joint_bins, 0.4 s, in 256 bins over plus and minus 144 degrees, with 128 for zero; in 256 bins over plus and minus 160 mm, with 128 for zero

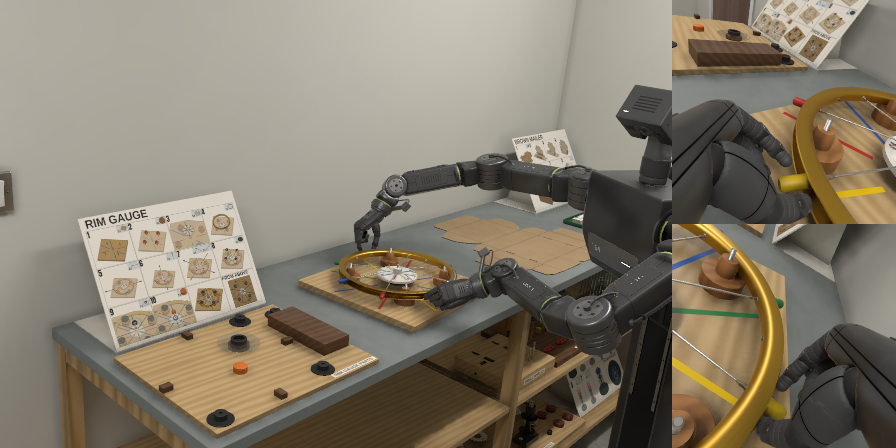R joints 82 70 -95 63 117 -45 -27, 575 -494 58, -2 14 -99, 98 19 1, 15, tips 12 20 104, 13 59 106, 6 36 60, -9 34 53, -18 33 49. L joints 60 12 -88 101 3 -62 138, 507 -160 54, 22 -77 -60, -96 -27 0, 15, tips 13 -20 104, 13 -59 105, 6 -36 61, -8 -33 53, -18 -33 47. Torso joints 714. Base. Camera 1254 1403 787, -28 -91 -31, -96 27 7

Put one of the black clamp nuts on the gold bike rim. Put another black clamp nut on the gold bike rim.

131 127 128 126 129 125 127 46 128 128 128 128 128 128 127 128 129 128 127 129 128 128 128 130 131 129 133 131 126 126 48 128 128 128 128 128 128 127 128 128 128 128 129 128 128 129 127 128 128 128
